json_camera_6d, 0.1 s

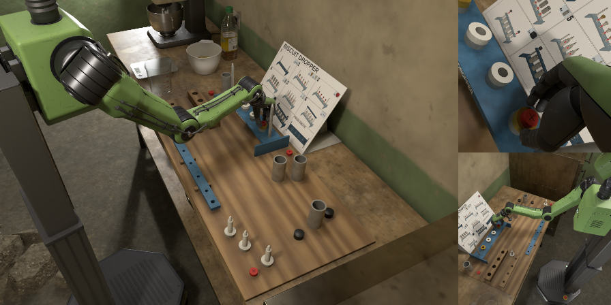R 131 -120 1434, 9 79 61, 56 -54 63, 32, tips 15 24 124, 24 71 125, 7 70 125, -10 40 64. Base. Camera 969, 0 -75 -66
{"arm": {"position": [0.131, -0.120, 1.434], "rotation": [-0.826, -0.283, 0.488, 0.557, -0.544, 0.628], "gripper": 0.032, "thumb": [0.015, 0.024, 0.124], "index": [0.024, 0.071, 0.125], "middle": [0.007, 0.070, 0.125], "ring": [-0.010, 0.040, 0.064]}, "base": [0.000, 0.000, 0.000]}

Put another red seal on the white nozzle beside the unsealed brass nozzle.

{"arm": {"position": [0.123, -0.130, 1.417], "rotation": [-0.831, -0.279, 0.482, 0.550, -0.547, 0.631], "gripper": 0.040, "thumb": [0.015, 0.019, 0.125], "index": [0.024, 0.074, 0.126], "middle": [0.007, 0.074, 0.126], "ring": [-0.010, 0.040, 0.066]}, "base": [0.000, 0.000, 0.000]}
